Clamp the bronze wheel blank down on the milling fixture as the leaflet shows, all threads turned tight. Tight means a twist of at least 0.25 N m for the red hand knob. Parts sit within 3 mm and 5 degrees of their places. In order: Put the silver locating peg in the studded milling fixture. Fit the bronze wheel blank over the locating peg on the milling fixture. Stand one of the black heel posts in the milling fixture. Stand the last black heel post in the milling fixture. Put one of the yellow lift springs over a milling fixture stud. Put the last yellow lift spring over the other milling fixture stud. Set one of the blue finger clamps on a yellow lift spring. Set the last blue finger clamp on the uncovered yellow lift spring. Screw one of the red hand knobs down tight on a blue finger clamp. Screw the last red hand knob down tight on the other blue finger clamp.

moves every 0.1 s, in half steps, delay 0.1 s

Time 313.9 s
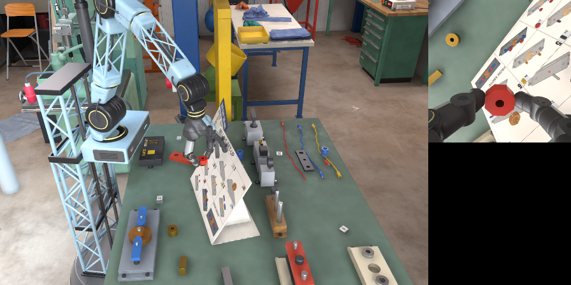C532 R479701545505600503564494577033t500471676i530596676m500527677r470594676e406574616

R395556477500488500500
R398560478500488500500
R400566478498488501500
R402568479499490503500
R405572480499490503500
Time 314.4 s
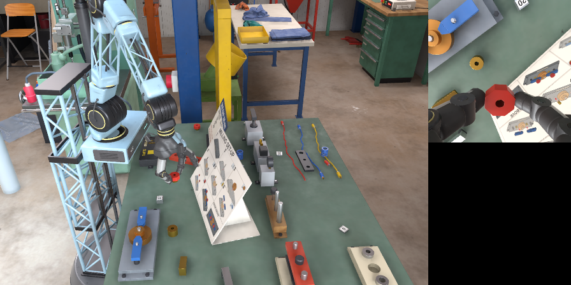C532 R453717539505600503555494583033t500471676i530596676m500527677r470594676e402574612

R409574481499490503500
R410578482498490501500
R415578483500492500500
R422578485500492500500
R439568486498494501500e528522449
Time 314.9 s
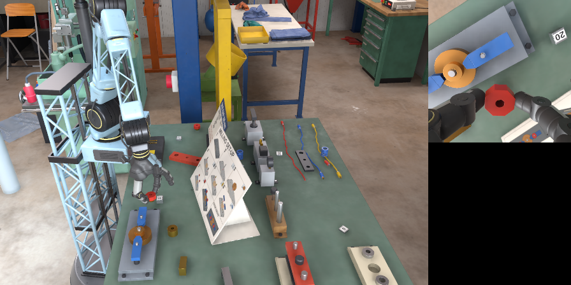C532 R431736535505600504548494588033t500471676i530596676m500527677r470594676e407577600

R460556491498496501500
R482536496
R494518500
R498504501
hold
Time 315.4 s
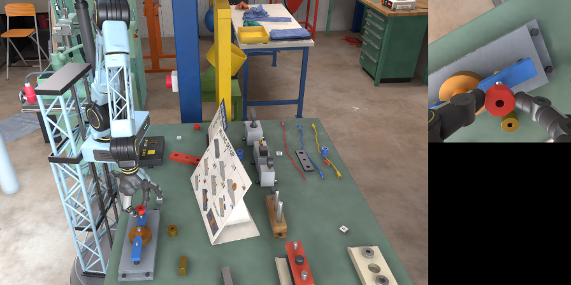C532 R423746533505600504546495589033t500471676i530595676m500527677r470594676e410580594

hold
R498510501501500502500
R498518505501500504500
R500520504
R501516502
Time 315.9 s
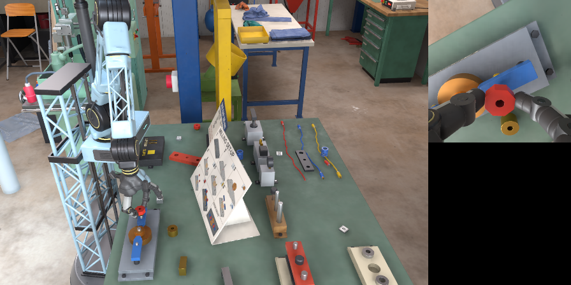C532 R423749534503600504546495589033t500471676i530595676m500527677r470594676e413581592

R498510501
R500506500500506500500
R500502500500544500500
R499500503499584498500
R499500503499608498500
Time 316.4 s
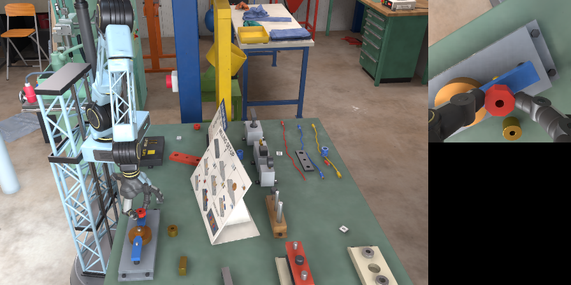C532 R423750534503600503561495579033t500471676i530595676m500527677r470594676e415582592

R498500501500612500500e534506522
R498500501502610499500
R500500500502610499500
R498500501500608500500e543510524
R498500501500606500500
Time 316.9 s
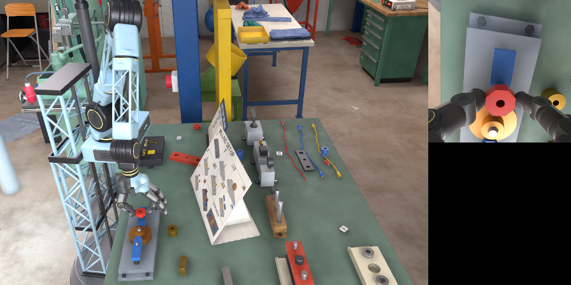C532 R423750534506600500600494495033t500472676i530595676m500528678r470594676e423584597

R500500500500606500500
R498500501500606500500e555518528
R498500501500604500500
R498500501500602500500e565526531
R496500500499602498500
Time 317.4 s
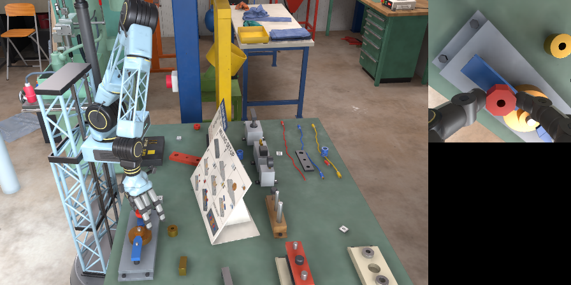C532 R424750534503600495557494418033t500472676i530595676m500528678r470594676e436588604

R498500501500602500500e573536535
R496500501500600500500
R496500501500598500500e577548535
R496500501500596500500
R496500501500596500500
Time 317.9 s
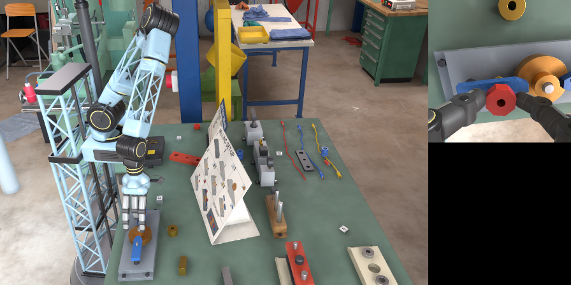C532 R424750534499600494466494406033t500472676i530595676m500528678r470594676e454598613

R494500502500596500500e574560528
R494500502500596500500
R495500504503594501500
R495500504502592499500e561562514
R495500504502592499500
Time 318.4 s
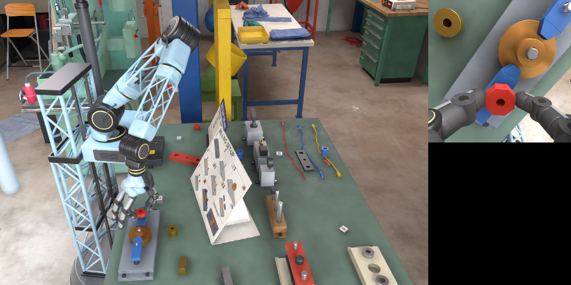C532 R424750533495600497408494461033t500471676i530595676m500527678r470594676e471612618

R496500506500594500500
R496500506503594501500e544560505
R498500505503594501500
R498500505502596499500e540558498
R498500505502596499500
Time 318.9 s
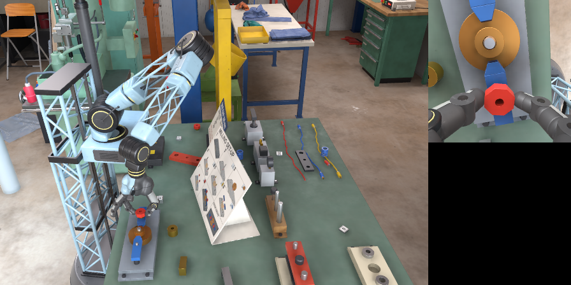C532 R424750533494600501406494532033t500470676i530595676m500527678r470594676e481627619

R498500505502596499500
R498500505502596499500e527548492
R498500505502596499500
R500500504502596499500
R500500504502596499500e518540491
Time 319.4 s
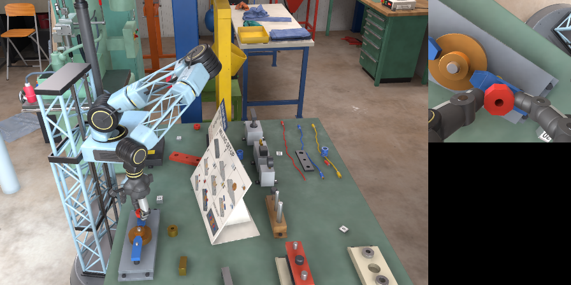C532 R423750533497600505461495592033t500470676i530595676m500526678r470594676e488638616

R500500504502596499500
R500500504502592499500e517538494
R499500503502564499500
hold
hold
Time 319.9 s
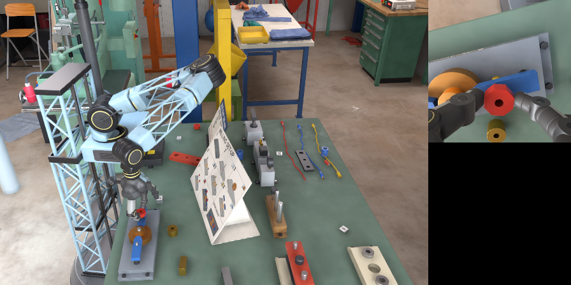C532 R423751533501600505529494595033t500470676i530595676m500526678r470594676e491645615

hold
Rt500509497m500489497
R501500502500496500500t500501500m500499500
R501500502500492500500t500499500m500501500
R501500502500486500500
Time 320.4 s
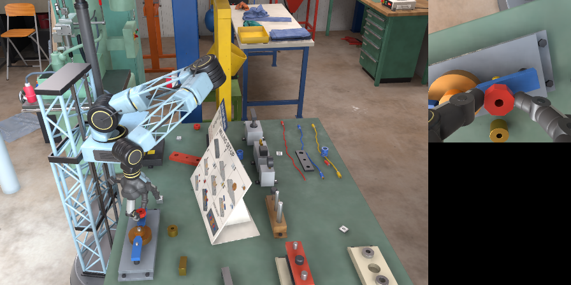C532 R423750534501600505526494596036t500468676i530595676m500528678r470594676e491645615

R502500499500458500500t500499500m500501500
R502498495500424500500e487474500
R502498495500404500500t500496500m500505500
R501498497501400502500t500494499i500514493m500507499r500514493e483464506
R500500500501400502500t500495499i500517491m500507499r500517491
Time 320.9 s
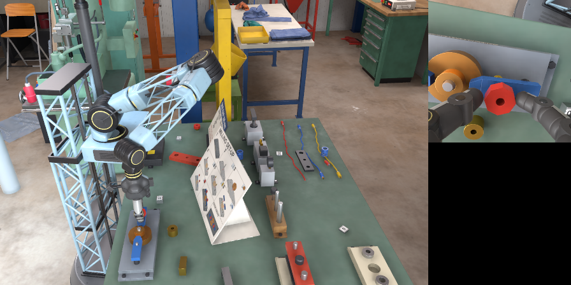C532 R423750533497600506459494591046t500464676i530602673m500533678r470601673e488638616

R500500500500402500500t500498499i500516490m500503500r500517490e483462511
R500500500500404500500i500515489r500516489
R501500502498406501500i500513490r500513490
R501498502498406501500i500510492r500511492e470450511
R501498502500406500500m500499500
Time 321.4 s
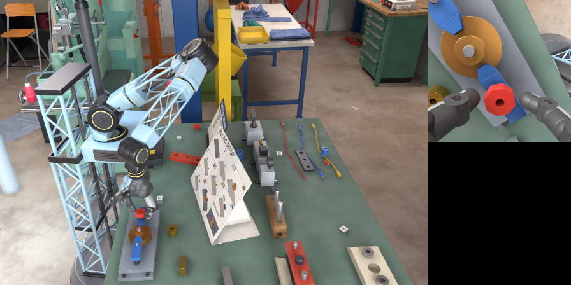C532 R423750533494600502405494531049t500463675i530623659m500535678r470623658e481627618

R500500500500404500500i500503498e465450503
R500500500500404500500r500501499
R499500503498406501500
R501498502498406501500e451442495
R498498501498406501500
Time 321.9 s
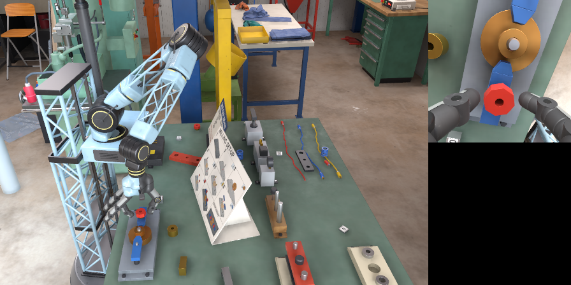C532 R423750533495600497409494458048t500463675i530625657m500535678r470625657e470612617

R500498500500404500500
R498500501500406500500e437442479
R498500501500406500500
R498500501498406501500
R500498500500404500500e428450474
